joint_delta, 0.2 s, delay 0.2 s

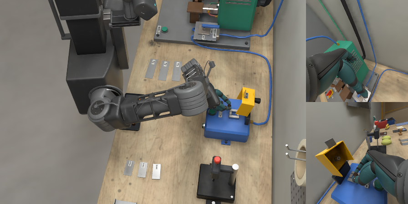R joints 113 9 -127 110 -112 100 29, 530 -103 135, 75 -5 -66, -7 -100 0, 4, tips 15 32 124, 16 58 125, 6 44 65, -10 42 57. L joints -27 136 51 100 93 -84 87, 557 291 426, 11 -7 -99, -73 -68 -4, 96, tips 15 12 123, 21 -106 124, 4 -106 125, -13 -107 122. Torso joints 379. Base. Camera 254 -997 1537, -3 56 -83, 100 -4 -6

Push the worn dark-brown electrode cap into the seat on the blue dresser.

R477519490476463486478496t501507498i501493498m500501498r500500500 B500500500
